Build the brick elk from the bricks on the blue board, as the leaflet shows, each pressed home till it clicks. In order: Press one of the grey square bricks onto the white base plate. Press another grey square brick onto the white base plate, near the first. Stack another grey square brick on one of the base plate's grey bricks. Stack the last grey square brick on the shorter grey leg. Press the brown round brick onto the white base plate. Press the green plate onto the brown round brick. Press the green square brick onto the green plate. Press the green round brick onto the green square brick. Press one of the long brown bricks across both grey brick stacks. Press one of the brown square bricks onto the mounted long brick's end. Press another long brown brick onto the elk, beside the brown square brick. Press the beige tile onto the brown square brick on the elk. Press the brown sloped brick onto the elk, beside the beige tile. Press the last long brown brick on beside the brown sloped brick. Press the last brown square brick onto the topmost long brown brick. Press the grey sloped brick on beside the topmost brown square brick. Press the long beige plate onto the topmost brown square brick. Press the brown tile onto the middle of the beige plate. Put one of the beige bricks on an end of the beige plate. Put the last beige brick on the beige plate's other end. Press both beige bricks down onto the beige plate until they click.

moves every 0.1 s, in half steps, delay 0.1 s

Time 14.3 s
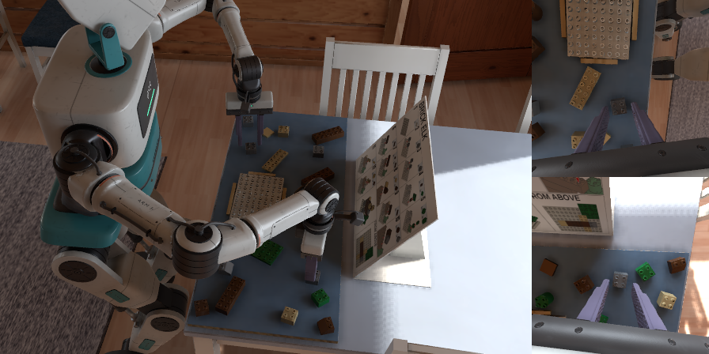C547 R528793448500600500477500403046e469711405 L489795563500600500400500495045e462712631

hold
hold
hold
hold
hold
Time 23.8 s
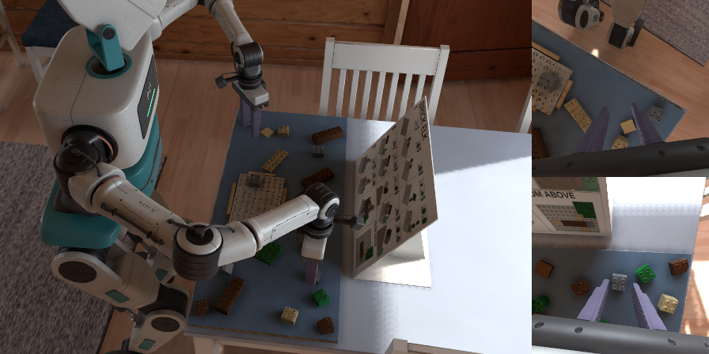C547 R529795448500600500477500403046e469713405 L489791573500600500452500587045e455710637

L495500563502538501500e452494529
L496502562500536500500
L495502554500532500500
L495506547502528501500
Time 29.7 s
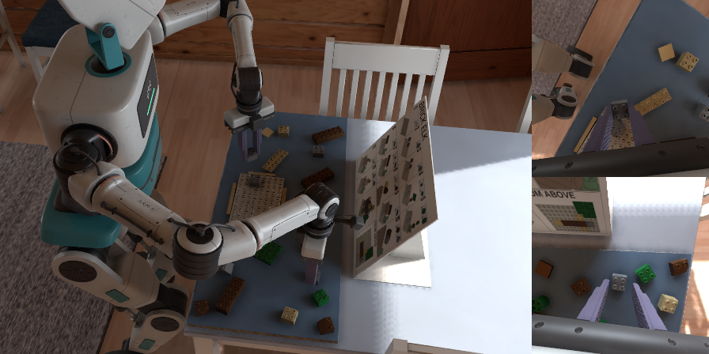C547 R529795448500600500477500403046e469712405 L490790541500600500588500547030e478708612

L502498442498538499500
L502498442498536499500
L502500442500536500500
L502502442500536500500e521498441
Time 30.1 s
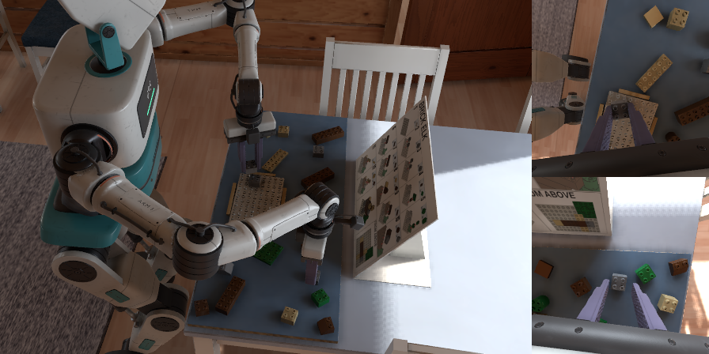C547 R529795448500600500477500403046e469712405 L490789529500600500597500524030e483709603

L501504444500536500500e518498446
L503508449498532499500e513502450
L502514455498528499500
L501524469498520499500
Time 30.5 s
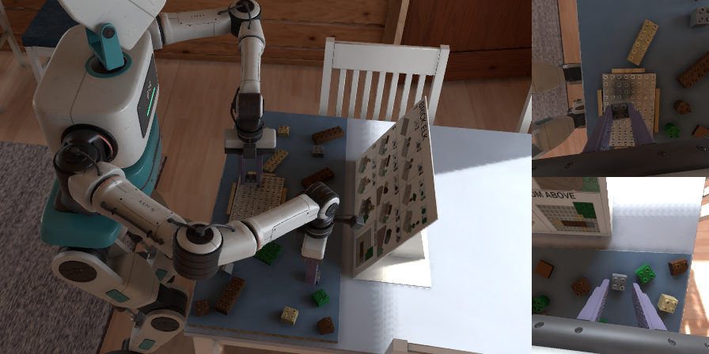C547 R529795448500600500477500403046e469712405 L491790517500600500600500497030e487709591

L502528480500512500500
L500526491500506500500
L500518496
hold
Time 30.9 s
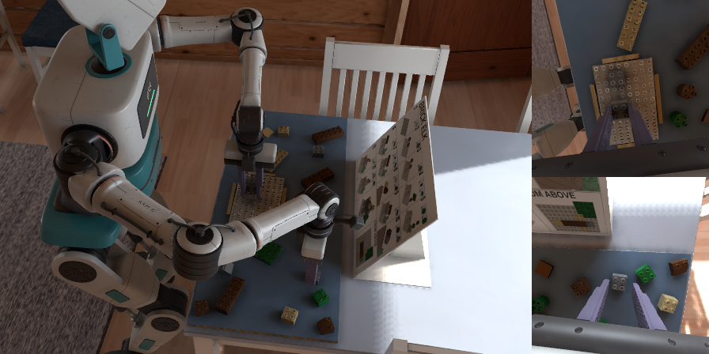C547 R529795448500600500477500403046e469712405 L491796512500600500599500486030e488712585

hold
hold
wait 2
L500504500
L501508498
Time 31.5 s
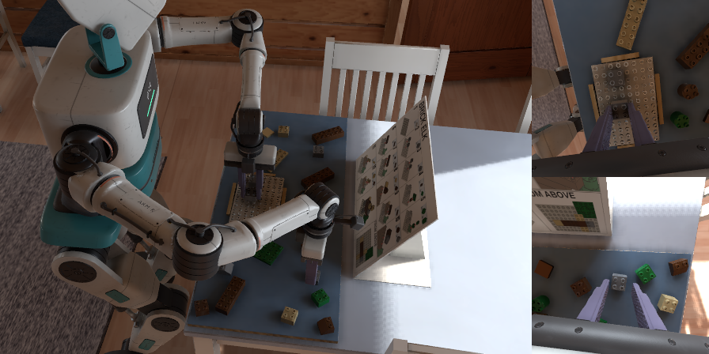C547 R529795448500600500477500403046e469712405 L491797512500600500599500486030e488713585

L501510498502502501500
L500508500
L498506499500500500500
L498506499
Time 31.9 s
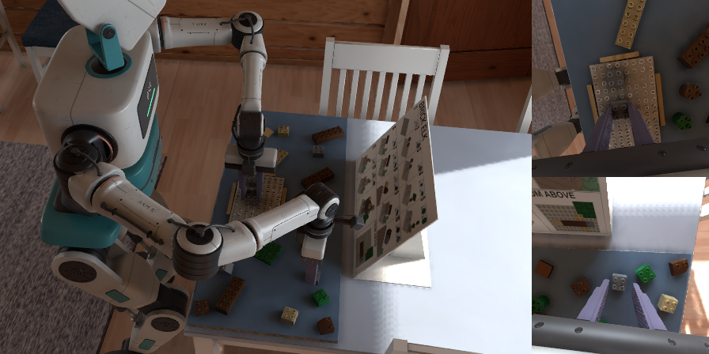C547 R529795448500600500477500403046e469712405 L491799512500600501599500485030e488713584

L500508500
L500512500
L500516500
L500520500
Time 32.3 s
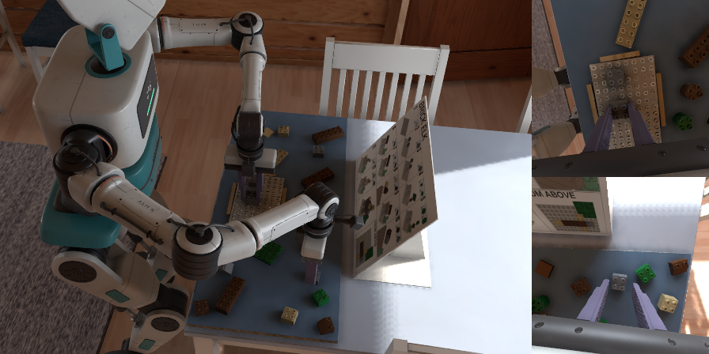C547 R529795448500600500477500403046e469712405 L491800512500600501599500486030e488714584

hold
hold
L500510500
L500502500500500500515
hold
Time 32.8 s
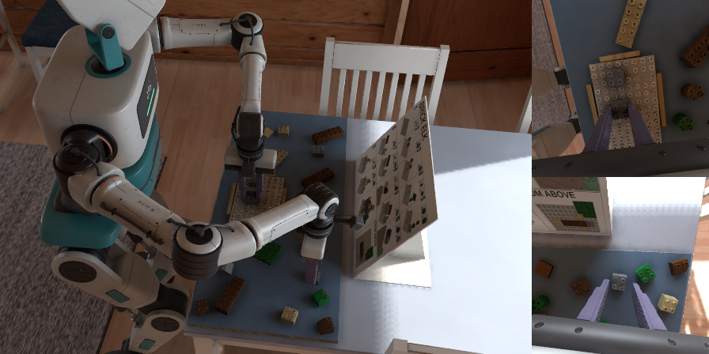C547 R529795448500600500477500403046e469713405 L491800512500600501599500486030e488714584

hold
hold
hold
hold
L500484500
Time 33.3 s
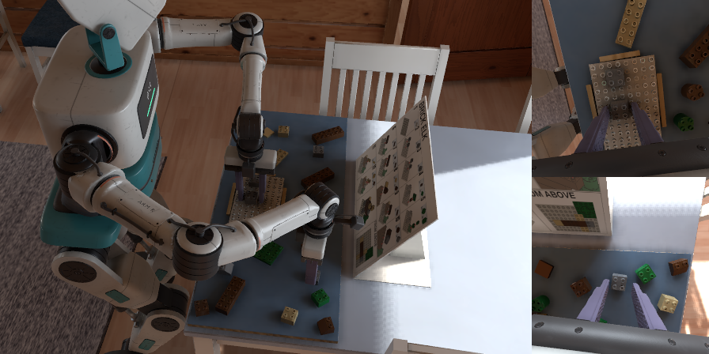C547 R529795448500600500477500403046e469712405 L491800512500600501599500486045e488714584

L502468501
L510460510
L521462520
L539474537499498502500
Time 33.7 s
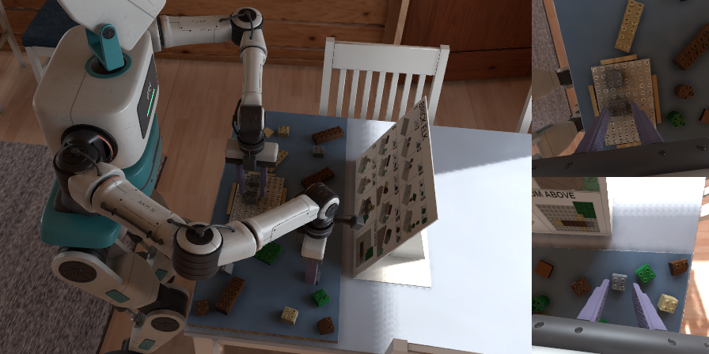C547 R529795448500600500477500403046e469712405 L493792514500600500599500486045e488710587

L555490553
L568498564
L574498570
L575498571501498498500
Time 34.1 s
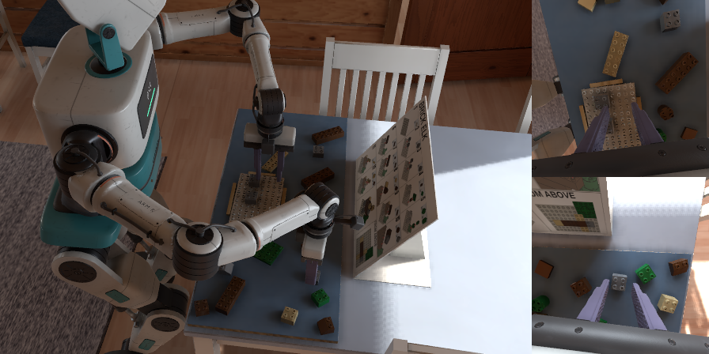C547 R529795448500600500477500403046e469712405 L505791525499600500599501486045e486710595

L575500571
L575500571
L575500572500498500500
L575498572
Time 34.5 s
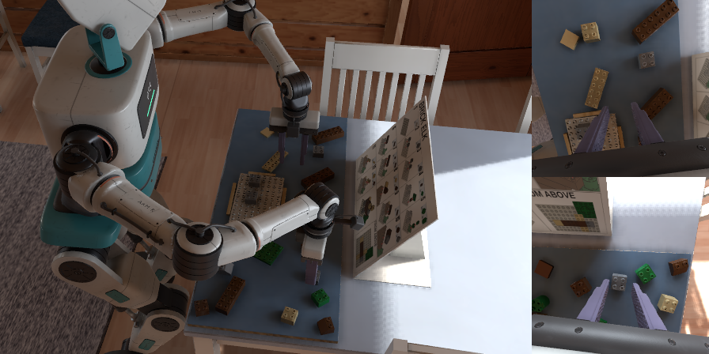C547 R529795448500600500477500403046e469712405 L524791543499600500599501488045e482710604

L574500570
L565502560
L553506549501498498500
L536516533
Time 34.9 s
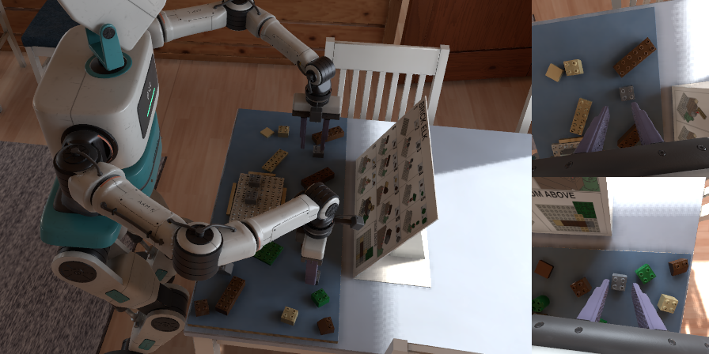C547 R529795448500600500477500403046e469712405 L536791555499600500599501488045e482711605

L520524518
L510524507
L504516502
hold
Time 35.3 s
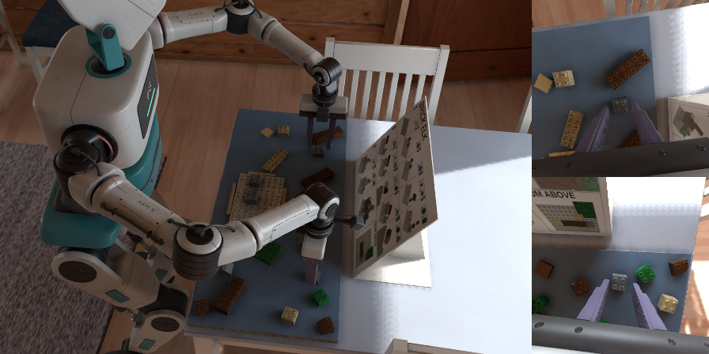C547 R529795448500600500477500403046e469712405 L540796559500600500599500489045e482714604

L500502500
hold
hold
L500502500500498500500
L500506500500494500500
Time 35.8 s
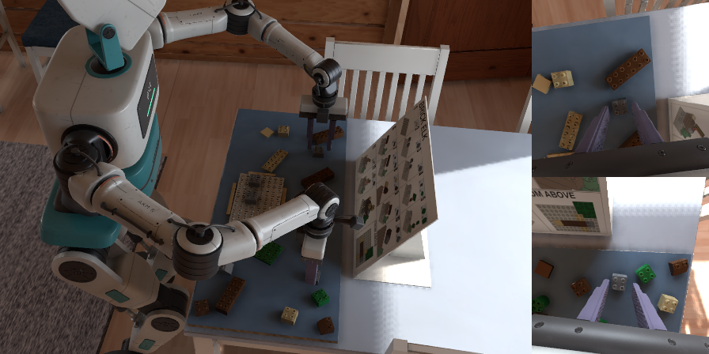C547 R529795448500600500477500403046e469712405 L540796559500600500599500489045e482714604

L499510502500494500500
L499510502
L500510500
L501512498
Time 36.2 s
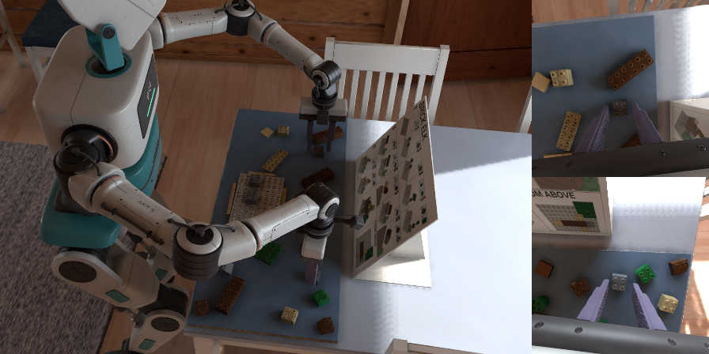C547 R529795448500600500477500403046e469712405 L540798559500600500600500492045e482715604

L500512500
L502510501
L502508501
L500508500
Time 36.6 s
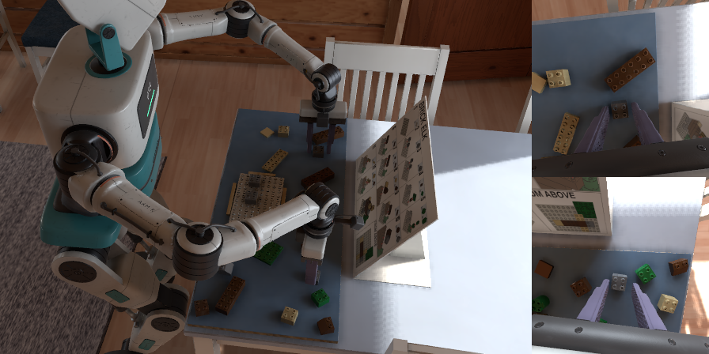C547 R529795448500600500477500403046e469712405 L541800559500600500600500492045e482716604

L500506500
L500504500
hold
L500502500500500500460
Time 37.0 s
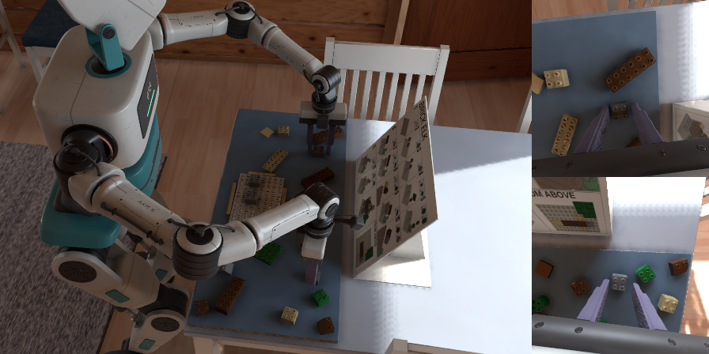C547 R529795448500600500477500403046e469712405 L541801559500600500600500492045e482716603

L500500500500500500460
L500500500500500500460
hold
hold
L500500500500500500469
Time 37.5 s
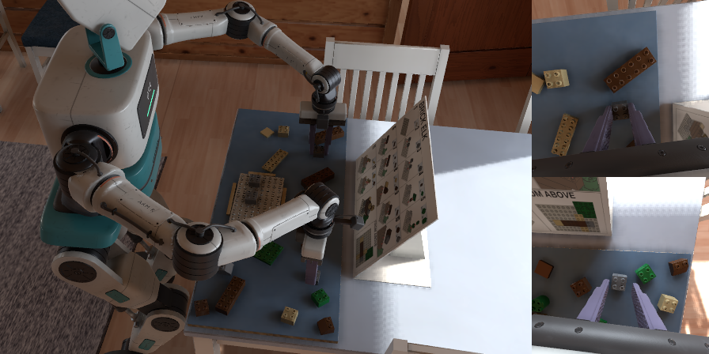C547 R529795448500600500477500403046e469712405 L541801559500600500600500492031e482717603

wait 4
L498486499
L495472497
L482466488e496476512
L465468476e495474513
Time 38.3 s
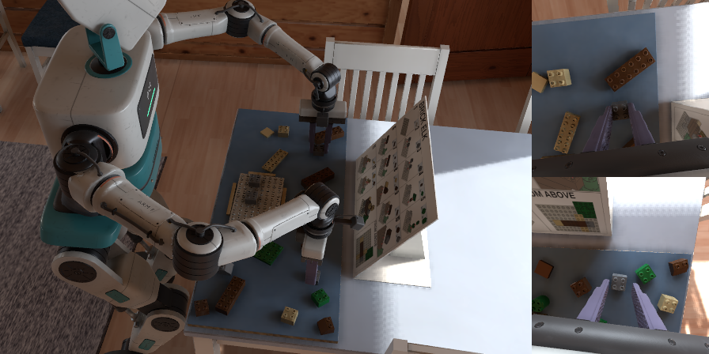C547 R529795448500600500477500403046e469712405 L540799559500600500600500492030e482715604

L444474465499502502500
L429482455499504502500
L421486448
L418486446502504501500
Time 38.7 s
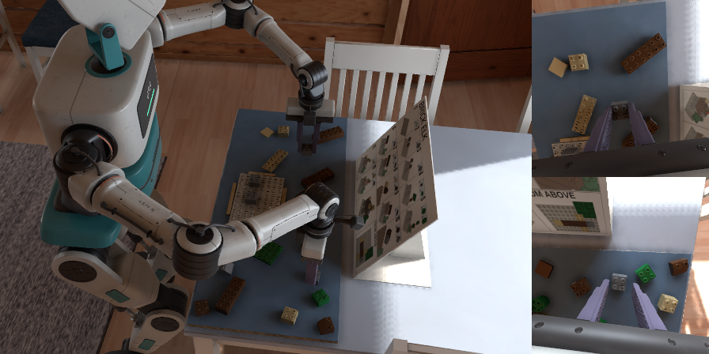C547 R529795448500600500477500403046e469712405 L529793552500600500600500491030e481711608

L416486445
L416486445499504502500
L419484447
L423486449499504502500
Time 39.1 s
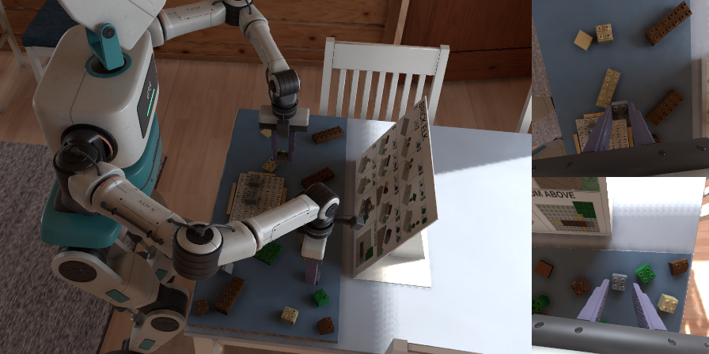C547 R529795448500600500477500403046e469712405 L509789538501600500599499488030e481708606

L434492455e511492476
L445500463e510492478
L462512477499502502500
L480522487
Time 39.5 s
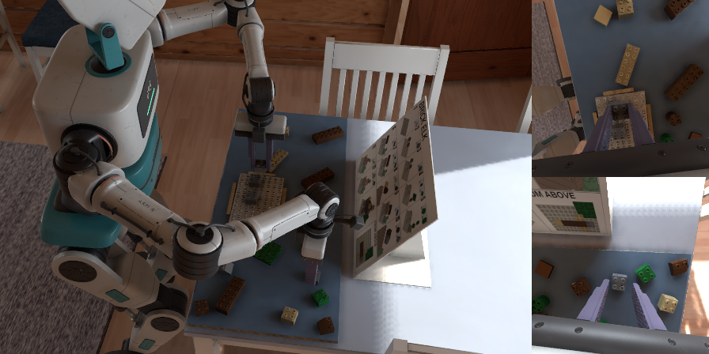C547 R529795448500600500477500403046e469712405 L495788529500600500599500486030e483707602

L494520494
L498514499
L500508500
hold
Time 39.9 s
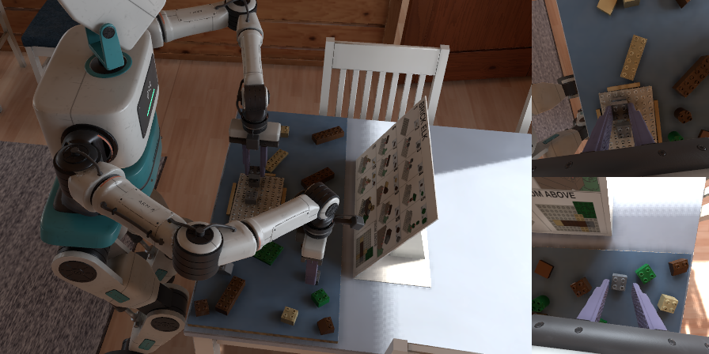C547 R529795448500600500477500403046e469712405 L493792528500600500599500486030e484709601

L500500500
hold
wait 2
L500504500
L500508500
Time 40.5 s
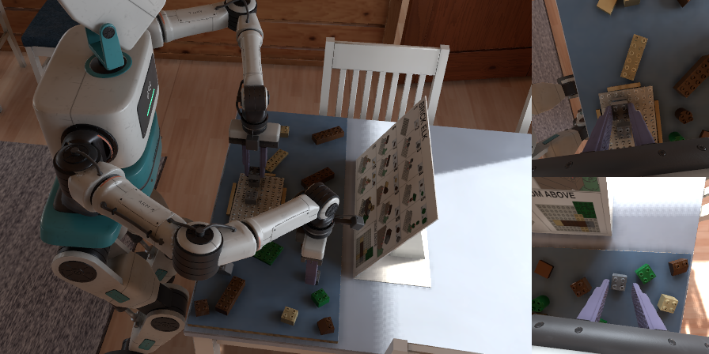C547 R529795448500600500477500403046e469712405 L493792528500600500599500485030e484709601

L500508500
L500508500
L500506500
L500506500
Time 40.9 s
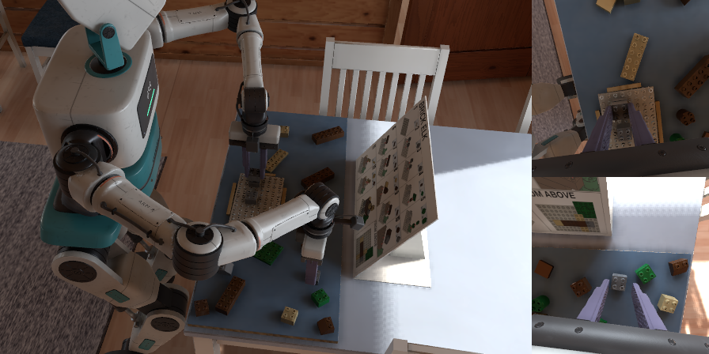C547 R529795448500600500477500403046e469712405 L493794528500600500599500486030e484710601

L500508500
L500512500
L500516500
L500518500
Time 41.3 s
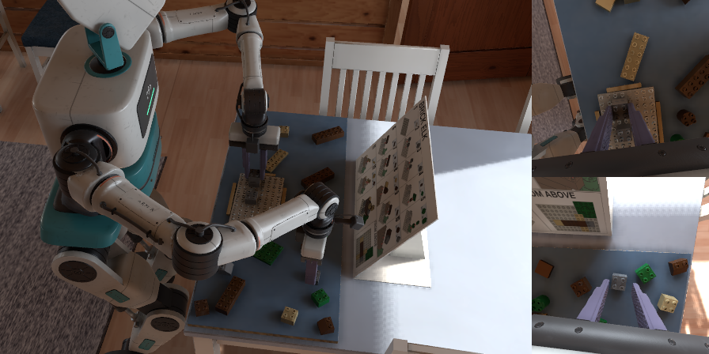C547 R529795448500600500477500403046e469712405 L493795528500600500599500486030e484711601

L500516500
hold
hold
L500508500
L500502500500500500515
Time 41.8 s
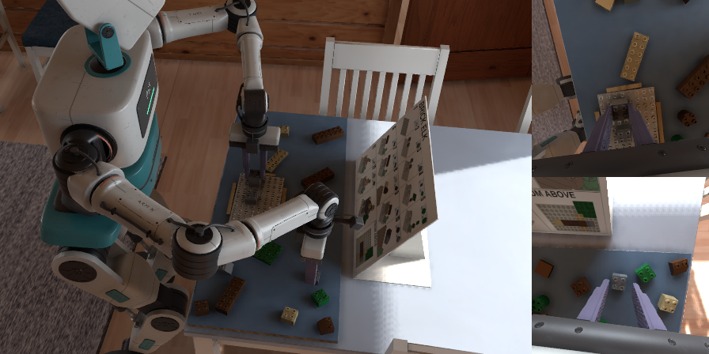C547 R529795448500600500477500403046e469712405 L493795528500600500599500486030e484711601

hold
hold
L500500500
hold
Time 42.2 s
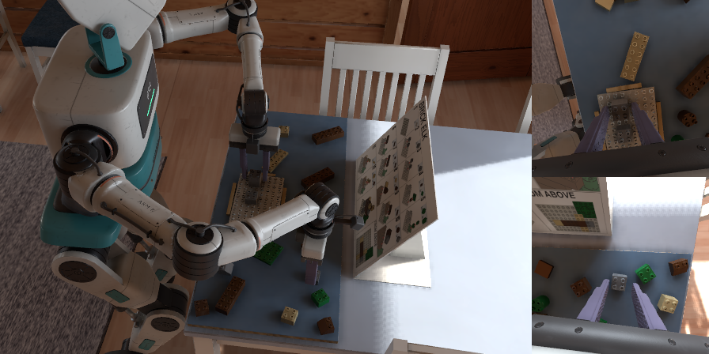C547 R529795448500600500477500403046e469712405 L493795528500600500599500486045e484711601

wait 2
L500484500
L504468502
L511460508500506500500
L522462519500512500500
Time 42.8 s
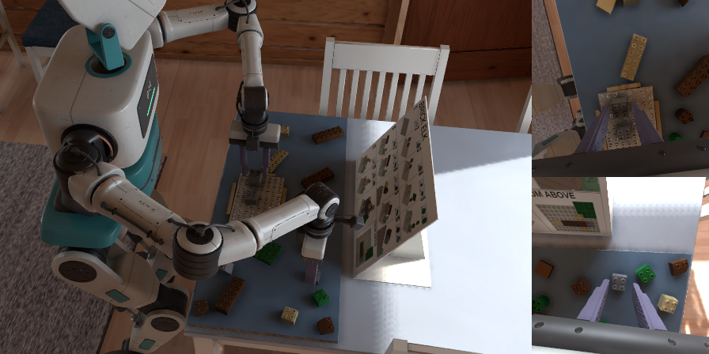C547 R529795448500600500477500403046e469712405 L494792528500600500599500486045e483709601

L542472532500520500500
L559486543500528500500
L568492551500534500500
L572494553500536500500
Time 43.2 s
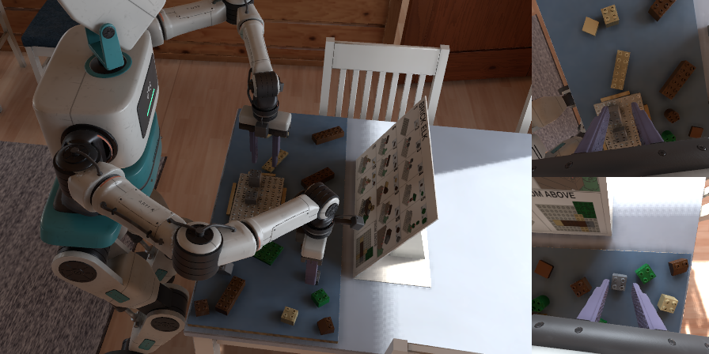C547 R529795448500600500477500403046e469712405 L502786535500600500596500471045e481706606

L575494554500536500500
L575496554500536500500
L575496554501536498500
L572494555501538498500
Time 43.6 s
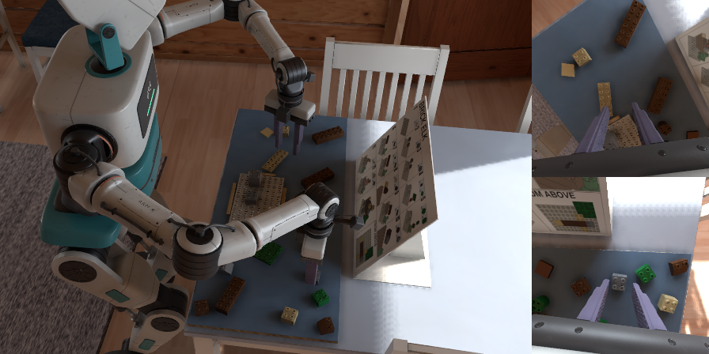C547 R529795448500600500477500403046e469712405 L520784548499600499583500444045e479707610

L572494555501538498500
L572496553501536498500
L566498547501532498500
L554502539501526498500
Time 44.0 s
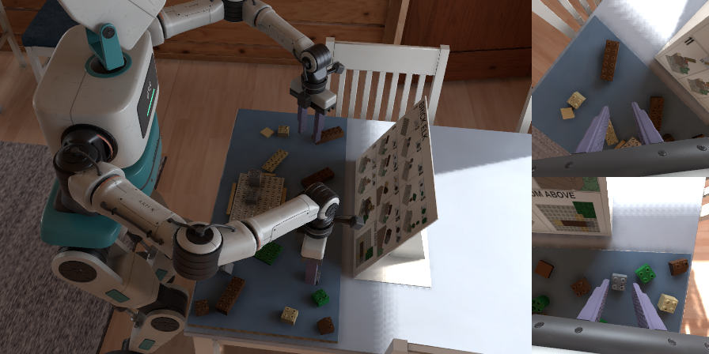C547 R529795448500600500477500403046e469712405 L534783559500600499567500426045e479708610

L536514526501518498500
L521524516501512498500
L511522508
L505516503
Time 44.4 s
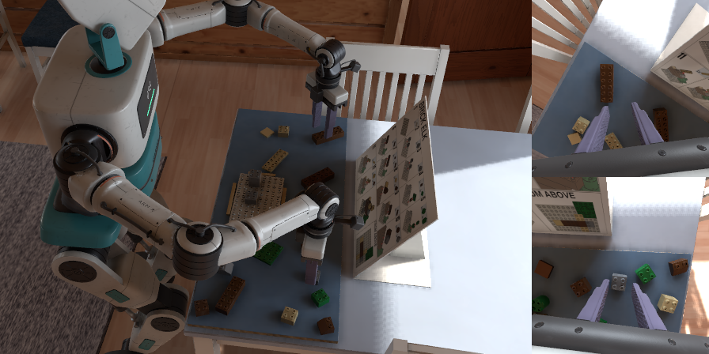C547 R529795448500600500477500403046e469712405 L543786565500600500555500416045e481710607

hold
L500502500
hold
hold
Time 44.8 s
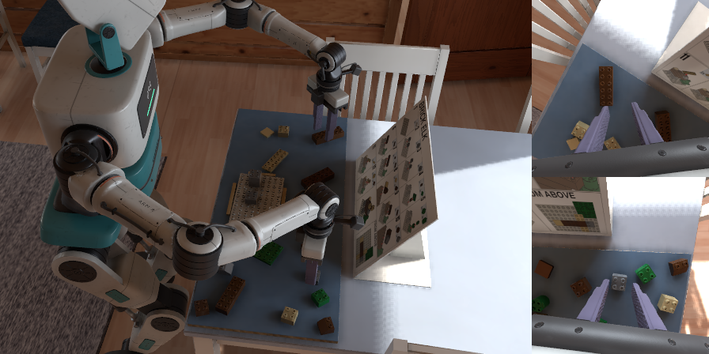C547 R529795448500600500477500403046e469712405 L543788565500600500555500416045e481711607

R501500503
R502502505
R502504505500502500500
R501508503
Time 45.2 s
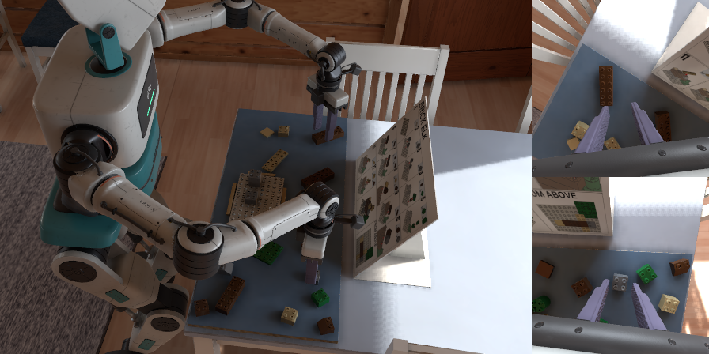C547 R529796449500600500477500403046e470713406 L543788565500600500555500416045e481711607

R500510500
R500512500
R500512500
R500510500
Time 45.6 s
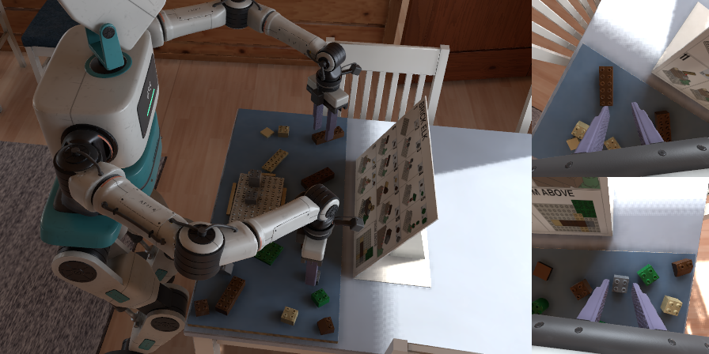C547 R529798449500600500476500403046e470713406 L543788565500600500555500416045e481711607

R500510500
R500512500
R500512500
R500508500
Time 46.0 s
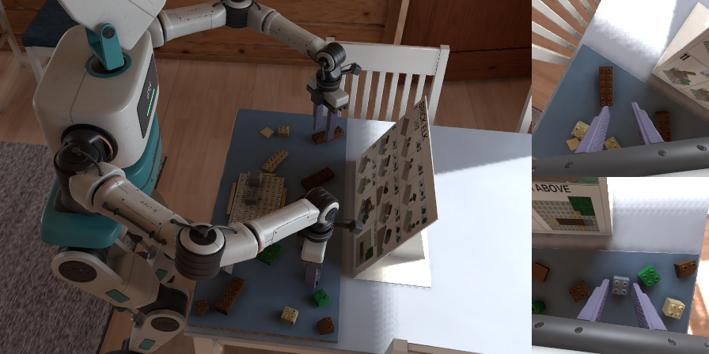C547 R529800449500600500476500403046e470715406 L543788565500600500555500416045e481711607

R500504500
R500504500
R500502500500500500460
R500500500500500500460
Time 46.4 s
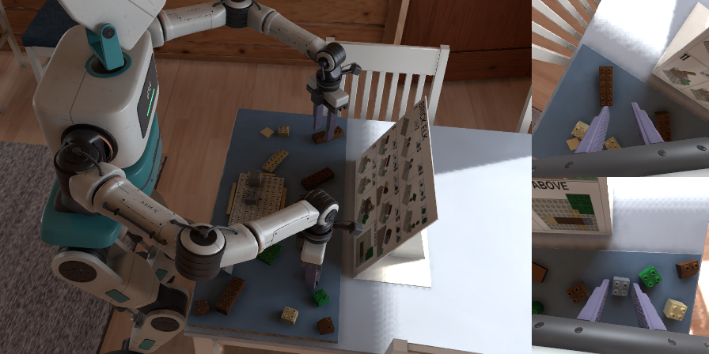C547 R529801449500600500476500403046e470715406 L543788565500600500555500416045e481711607

R500500500500500500460
R500500500500500500460
hold
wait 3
R499484502
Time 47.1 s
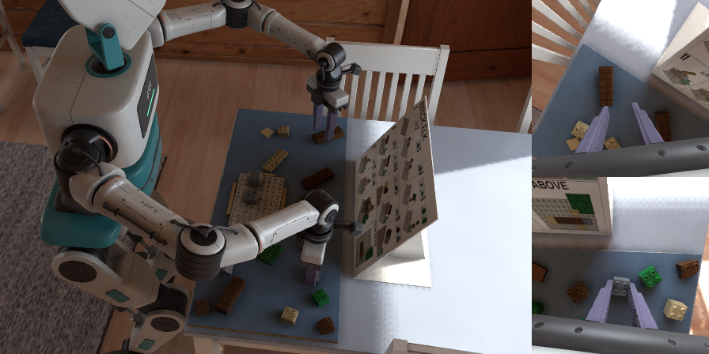C547 R529801449500600500476500403031e470715406 L543788565500600500555500416045e481711607

R497470505500504500500
R491464516500512500500
R482468529499518502500
R475472541500526500500
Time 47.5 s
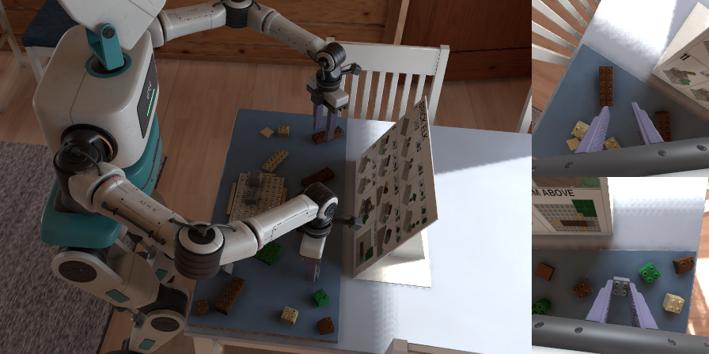C547 R528796451500600500472500404031e470713406 L543788565500600500555500416045e481711607

R471480550500532500500
R469486554500536500500
R468488555502536501500e512488516
R468492555502536501500
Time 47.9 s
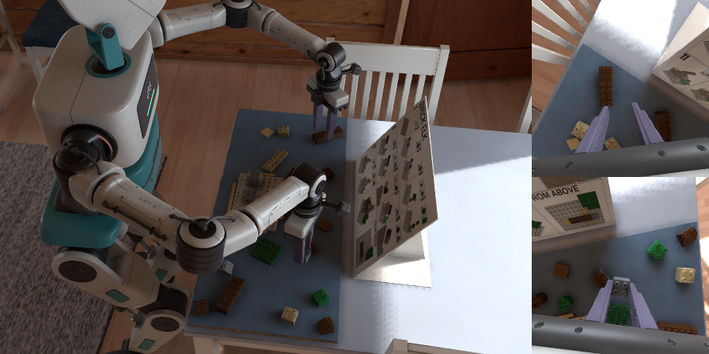C547 R521791462500600499448500414031e471710408 L543788565500600500555500416045e481710607

R468494555500538500500
R467496553499538502500
R468496555502536501500
R468496555502536501500
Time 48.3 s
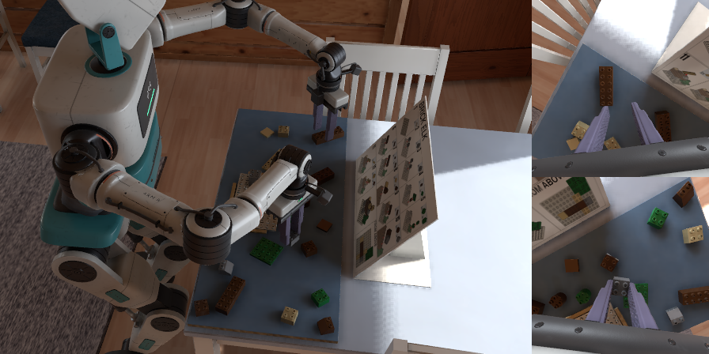C547 R514790474500600499427499432031e474709413 L543788565500600500555500416045e481710607

R468496555502536501500
R469494554500536500500
R467494553500536500500
R466494554500538500500
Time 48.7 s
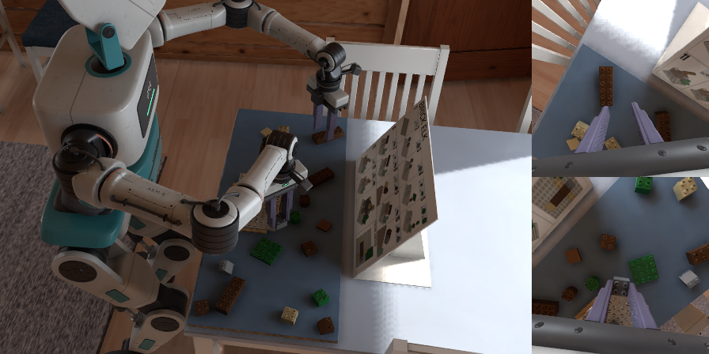C547 R507789486500600500411500454031e478709419 L543788565500600500555500416045e481710607

R468496555502538501500
R469496554502536501500
R469496554500536500500
R468496555500536500500e515492544 Le499500502
